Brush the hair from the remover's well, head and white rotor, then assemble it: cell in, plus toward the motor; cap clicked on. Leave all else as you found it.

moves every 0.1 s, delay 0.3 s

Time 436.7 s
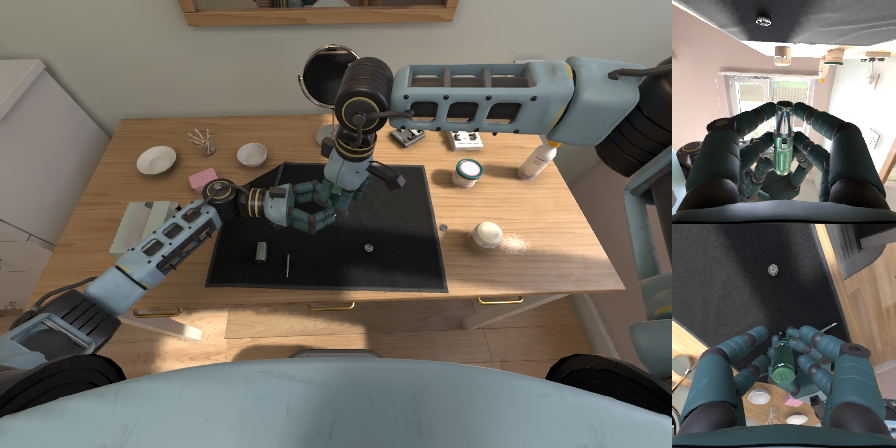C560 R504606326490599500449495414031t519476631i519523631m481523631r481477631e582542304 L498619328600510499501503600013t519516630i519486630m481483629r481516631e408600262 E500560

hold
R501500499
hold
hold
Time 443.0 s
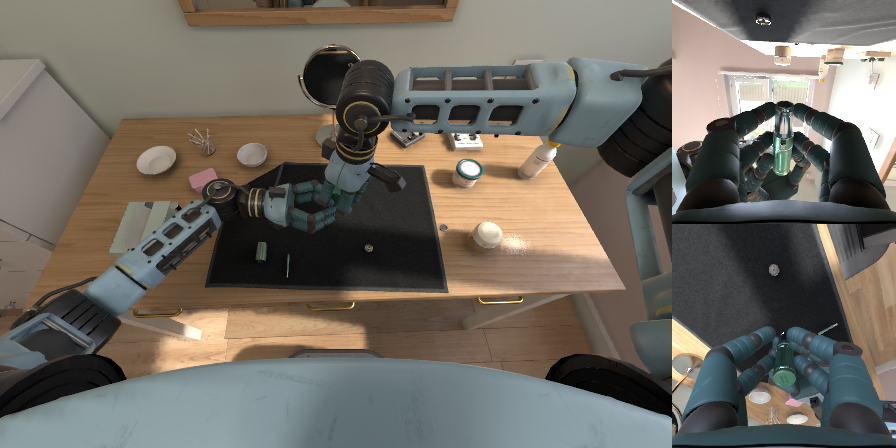C560 R504607326490599502449496414014t519483630i519513629m481518631r481483630e583542304 L498619328600510499501503600013t518515630i519486630m481483630r481515630e408600262 E500560

Rt500502500i500496498m500479491r500520491
Rt500495502i500505502m500489496r500511496
Rt500489504i500514505m500498499r500502499
Rt500491503i500513505
Rt500502500i500499500m500486495r500513495
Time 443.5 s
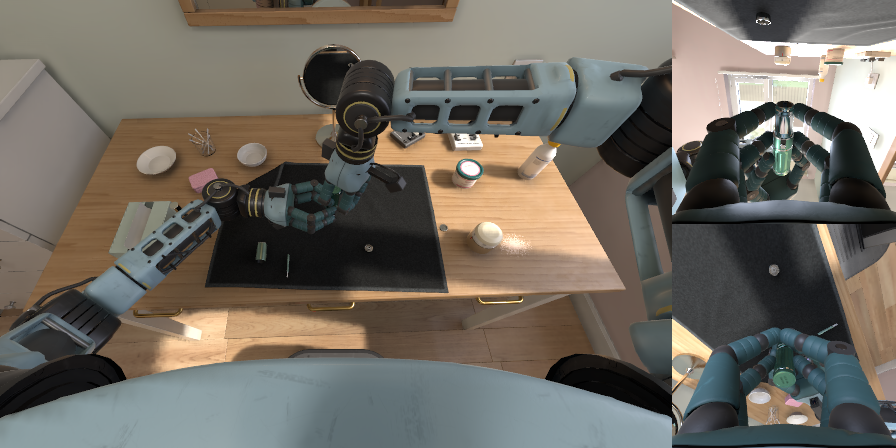C560 R505607326490599502449496414000t519490627i519504625m481517630r481484630e583542304 L498619328600510499501503600013t518515630i519486630m481483630r481515630e408600262 E500560

Rt500514494i500482491m500474488r500525488
Rt500517492i500476487m500470485r500529485
Rt500511494i500483490
Rt500505498i500492496m500475488r500525488
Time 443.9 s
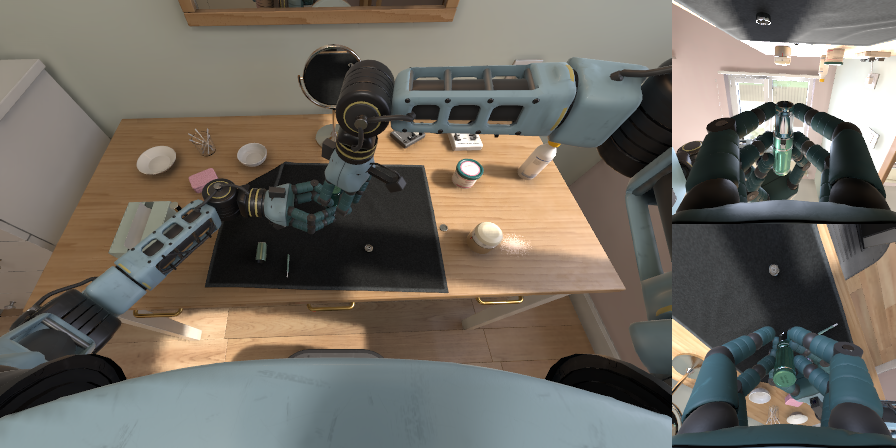C560 R505607326490599502449496414002t519489628i519507626m481517630r481484630e583542304 L498619328600510499501503600013t518515630i519486630m481483630r481515630e408600262 E500560

Rt500498501i500501501m500484494r500516494
Rt500492503i500510504m500494498r500506498
Rt500490503i500514505m500498499r500502499
R500499499500502500500t500496501i500505502m500491497r500508497
R499499498499509500500t500508497i500489495m500479491r500520491
R498499497498517500500t500517493i500477488m500470485r500529485
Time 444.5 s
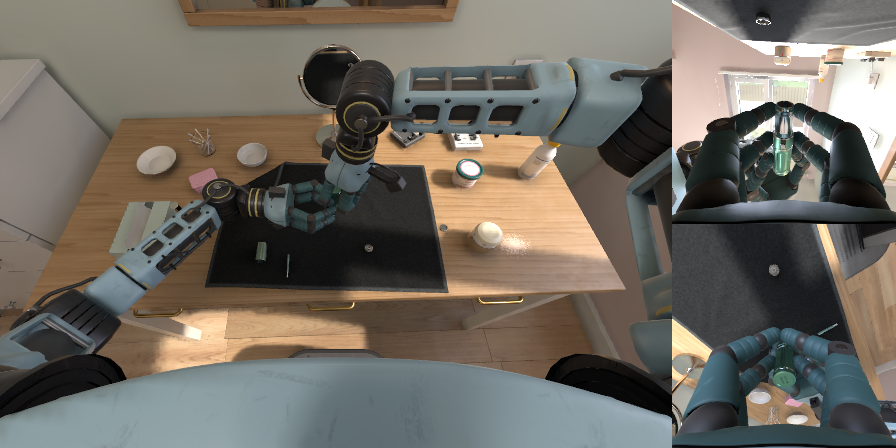C560 R505607326490599502449496414000t519489628i519505626m481518631r481484630e583542304 L498619328600510499501503600013t518515630i519486630m481483630r481515630e408600262 E500560

R498499496498523501500t500514494
R497499496498525501500t500508496i500488493
R497499497498526501500t500501499i500497498m500480491r500519491
R497499497497524501500t500495502i500507502m500490496r500510496
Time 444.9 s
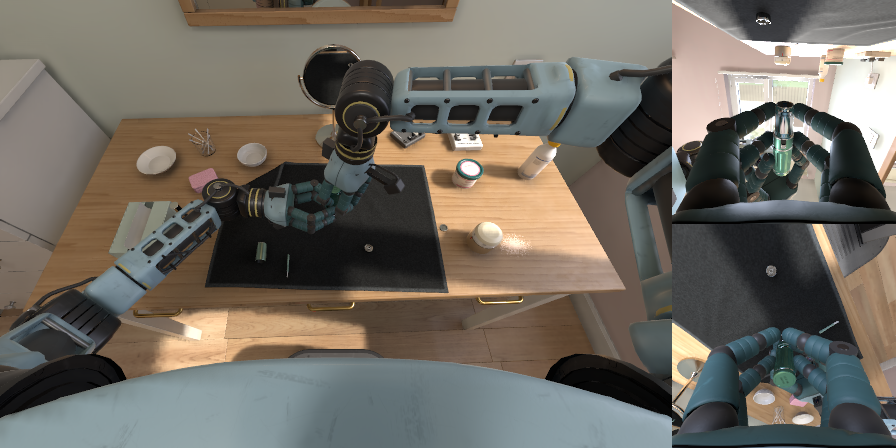C560 R504607325490599502442495419000t519491626i519503625m481517630r481484630e583542304 L498619328600510499501503600013t518515630i519486630m481483630r481516630e408600262 E500560

R498499498498517500500t500490504i500514506m500498500r500502500
Ri500513505m500498499
R500499498500504500500t500503499i500497499m500485494r500515494
Rt500514494i500480490m500474488r500527487
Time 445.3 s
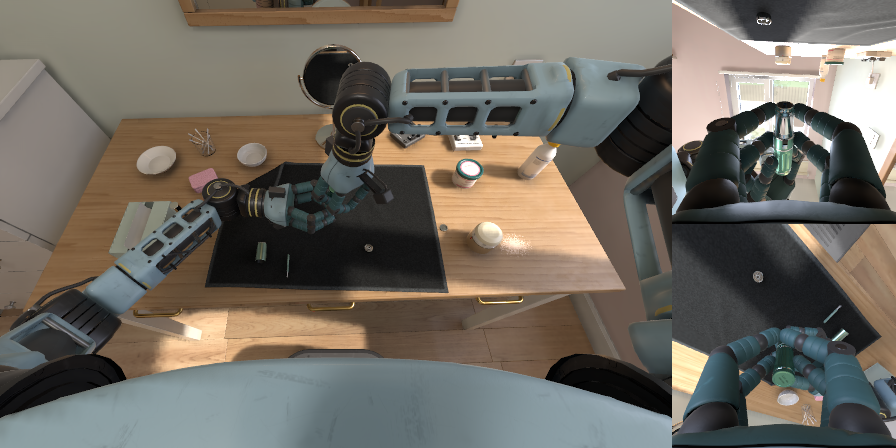C560 R503607324490599502422493438000t519490627i519504625m481517630r481483630e582542304 L498619328600509498501503600013t518515630i519486630m481483630r481516630e408600263 E500560

Rt500517492i500476487m500471485r500530484
Rt500510495i500484491
Rt500504498i500494497m500477489r500524489
Rt500498501i500503501m500486494r500515494
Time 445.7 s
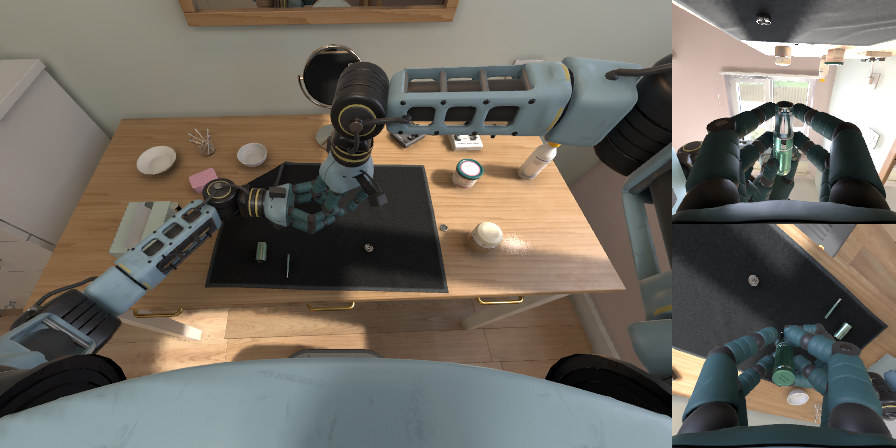C560 R503607324490599502417492445001t519489628i519506626m481517630r481483630e582542304 L498619328600510498501503600013t518515630i519486630m481483630r481516630e408600262 E500560

Rt500491504i500512505m500496499r500505499 Lt501484494
Rt500490503i500513505m500498499r500502499
Rt500499500i500502501m500489496r500511496
Rt500511495i500486492m500477489r500523489
Rt500517492i500477487m500470484r500530484
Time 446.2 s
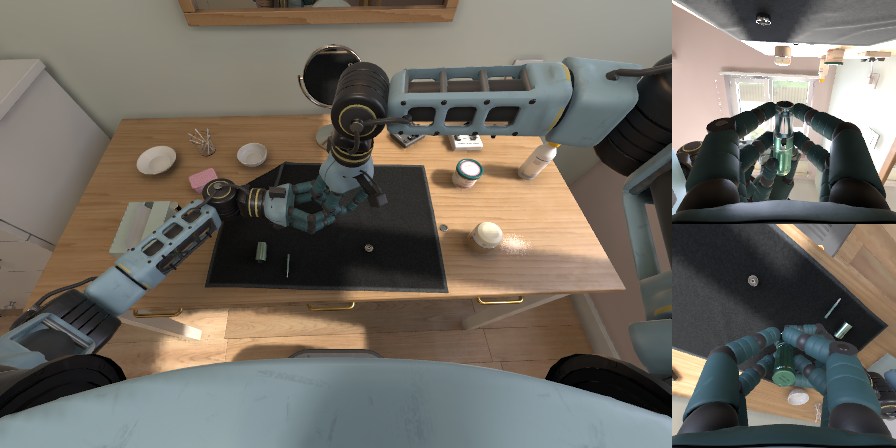C560 R503607324490599502417492445010t519484629i519511628m481518631r481482631e582542304 L498619328600510499501503600013t518515630i519486630m481483630r481516630e408600262 E500560

Rt500512495i500482490m500471485r500529485
Rt500506498i500490495m500474487r500527487
Rt500500501i500499500m500482493r500518493
Rt500494503i500508504m500492498r500509498
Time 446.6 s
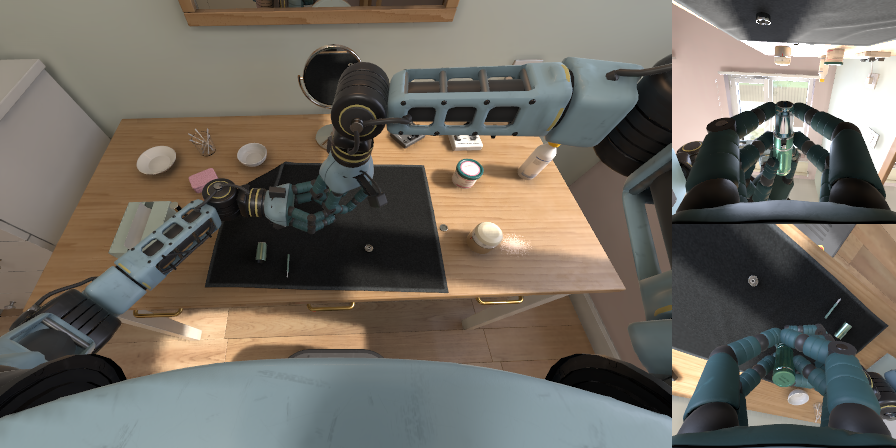C560 R503607324490599502417492445000t519491627i519503624m481517630r481483630e582542304 L498619328600510499501503600013t519515630i519486630m481483630r481516630e408600262 E500560

Rt500490503i500514505m500498499r500502499
Rt500493502i500510503m500495498r500505498
Rt500505498i500494497m500483493r500518493
Rt500515493i500479489m500472486r500528486
Rt500515493i500478488m500471485r500529485
Rt500509496i500486493
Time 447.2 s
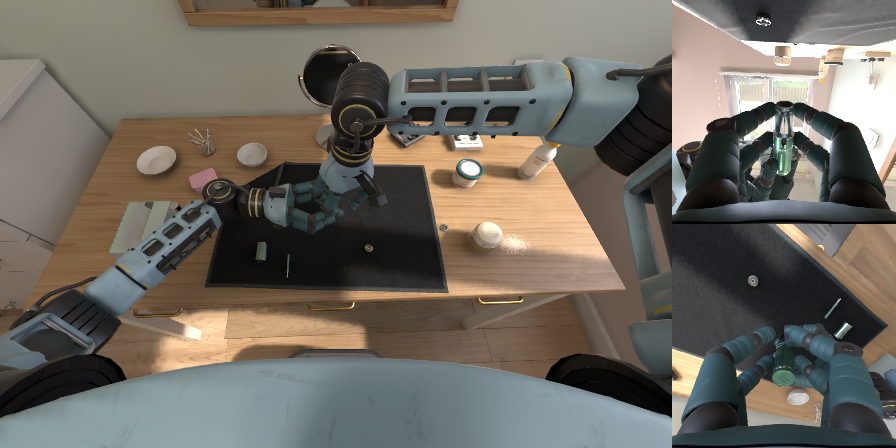C560 R503607324490599502417492445014t519483629i519513628m481518630r481482631e582542304 L498619328600510499501503600013t519515630i519486630m481483630r481516630e408600262 E500560

Rt500503499i500495498m500478490r500523489
Rt500497502i500504502m500487495r500513495
Rt500491504i500513505m500497499r500503499
Rt500491503i500513505m500498499r500502499
Rt500499500i500502501m500489496r500511496
Rt500511495i500485493m500477490r500523490
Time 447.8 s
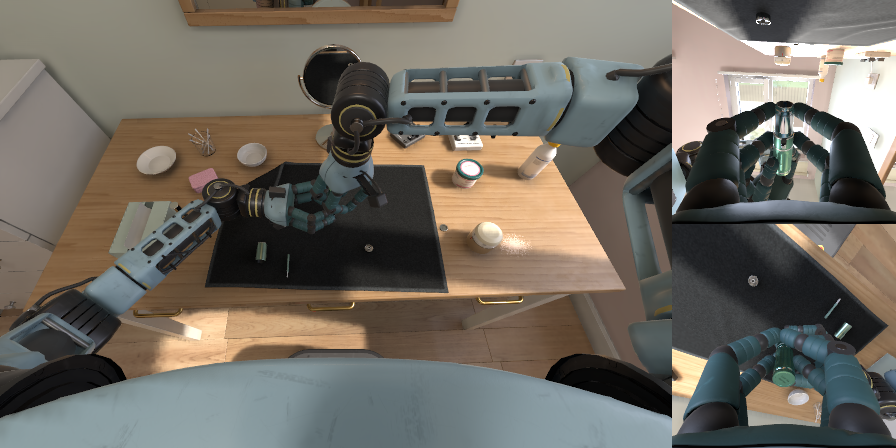C560 R503607324490599502417492445000t519490628i519505625m481517630r481483630e582542304 L498619328600510499501503600013t519515630i519486630m481483630r481516630e408600262 E500560

Rt500517492i500476487m500471485r500530484
Rt500512494i500481489
Rt500505498i500491495m500475488r500525488
Rt500499501i500501501m500484494r500516494
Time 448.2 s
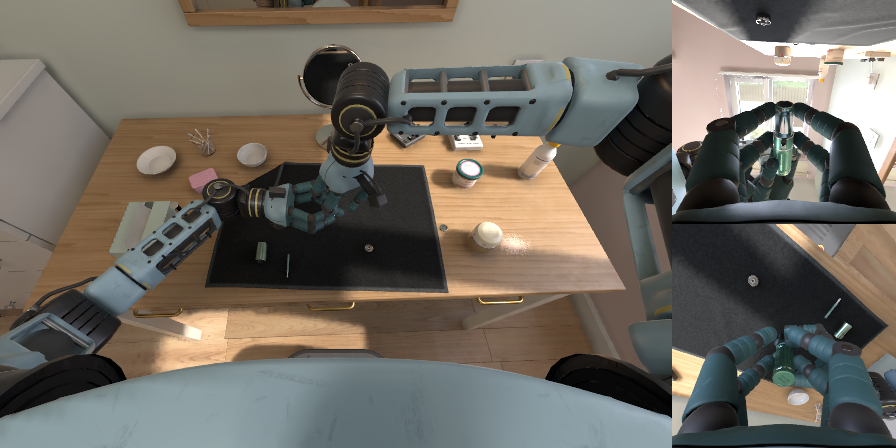C560 R503607324490599502417492445004t519488628i519509627m481517630r481483630e582542304 L498619328600510499501503600013t519515630i519486630m481483630r481516630e408600262 E500560

Rt500492503i500510504m500494498r500506498
Rt500490504i500514505m500498500r500502500
Rt500495502i500508503m500494498r500506498
Rt500507497i500491496m500482492r500519492
Rt500517492i500477487m500471485r500529484
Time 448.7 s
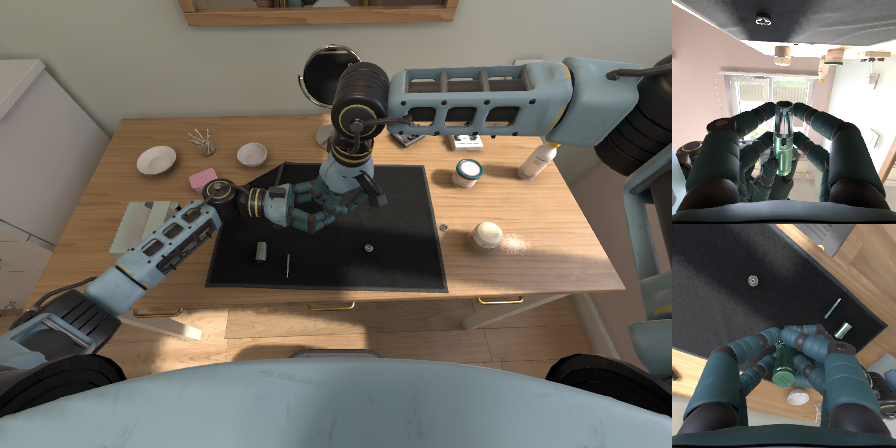C560 R503607324490599502417492445004t519487628i519508627m481517630r481483631e582542304 L498619328600510499501503600013t519515630i519486630m481483630r481516630e408600262 E500560

Ri500478488m500471485r500529484
Rt500508496i500487492r500528485
Rt500502499i500495498m500479490r500521490
Rt500496502i500504502m500488496r500512496
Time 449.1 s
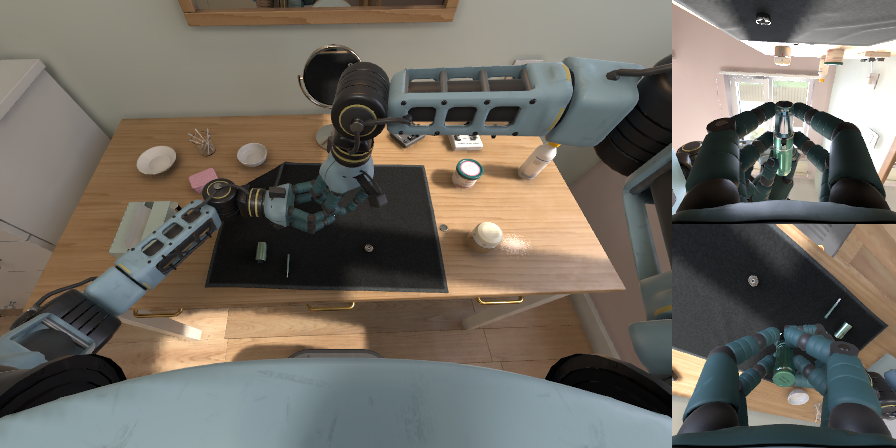C560 R503607324490599502417492445000t519491626i519504625m481517630r481484630e582542304 L498619328600510499501503600013t519515630i519486630m481483630r481516630e408600262 E500560

Rt500490504i500514505m500498499r500502499
Ri500513505m500498500
Rt500501500i500501500m500488496r500512495
Rt500512495i500483492m500476489r500524489
Rt500517492i500476487m500471485r500529485
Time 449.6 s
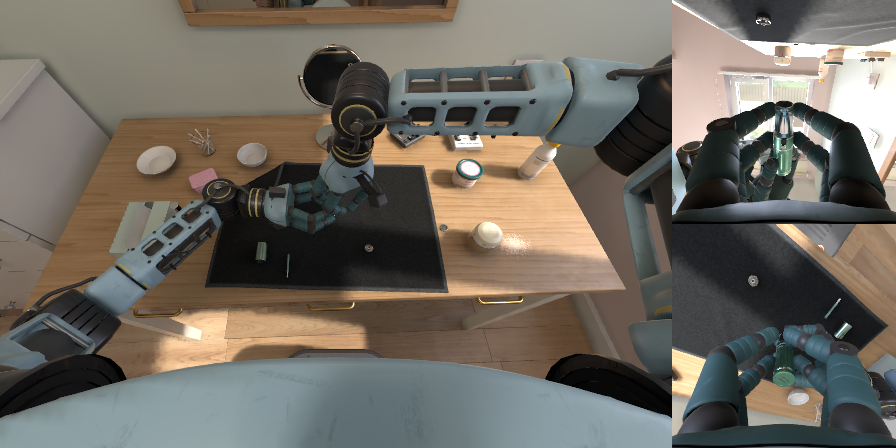C560 R503607324490599502417492445008t519485629i519510627m481518630r481483630e582542304 L498619328600510499501503600013t519515630i519486630m481483630r481516630e408600262 E500560

R500500500t500511494i500482490
Rt500506497i500491495m500474487r500525487
Rt500499500i500500501m500483493r500516493
Rt500493503i500509504m500493498r500507498 Lt500484493m500528487r500468481
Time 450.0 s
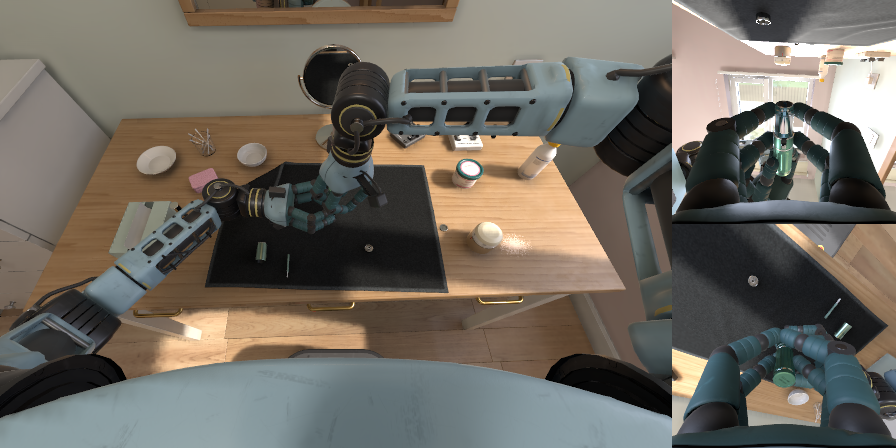C560 R503607324490599502417492445000t519492626i519503624m481517630r481484630e582542304 L498619328600510499501503600013t519515630i519486630m481483630r481516630e408600262 E500560

Rt500490504i500514505m500498500r500502500
Rt500495502i500508503m500494498r500506498
Rt500506497i500492496m500482492r500518492
Rt500516493i500478488m500471485r500529485
Rt500515493i500479488m500471485r500529485
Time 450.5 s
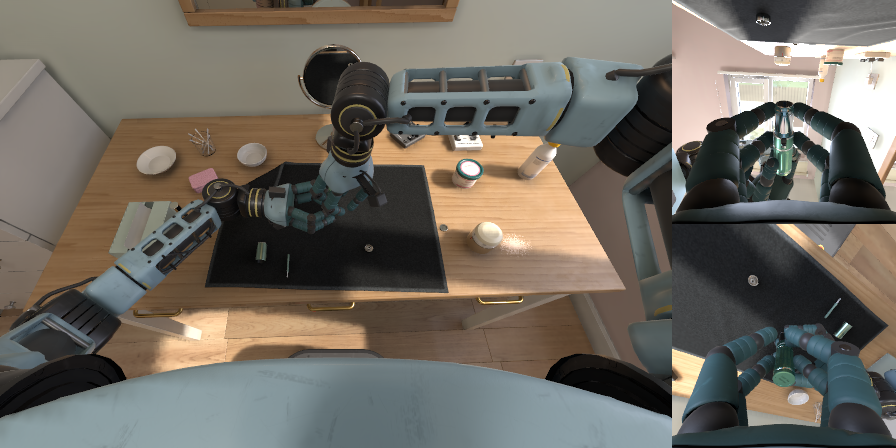C560 R503607324490599502417492445013t519483630i519513629m481518631r481483631e582542304 L498619328600510499501504600013t519515630i519486630m481483630r481516630e408600262 E500560

Rt500508496i500487493
Rt500507497i500490494m500473486r500527486
Rt500500499i500498499m500481492r500518492
Rt500489504i500514505m500497499r500503499
Rt500482505i500523507m500507501r500492501
Ri500522506m500508501r500491501
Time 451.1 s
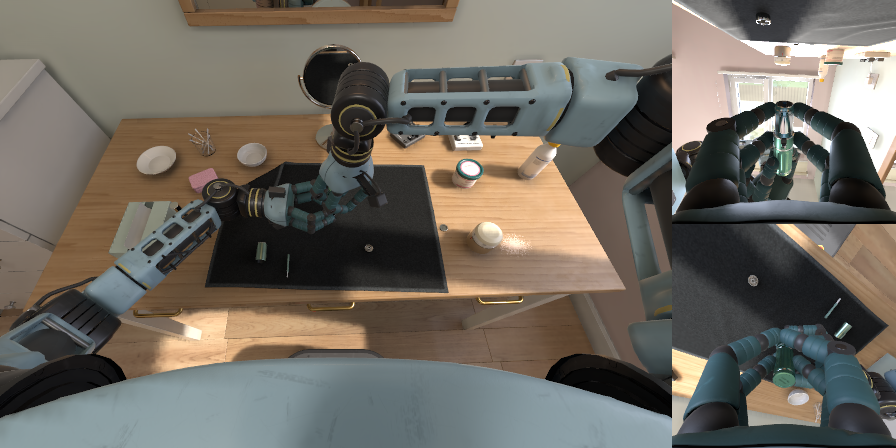C560 R503607324490599502417492445000t519492626i519503624m481516630r481484630e582542304 L498619329600510499501504600013t519515630i519486630m481483630r481516630e408600262 E500560

Rt500492502i500513503m500508501r500491501
Rm500504500r500496500
Rr500499500 Li500527485m500529485
Rt500501500r500501500
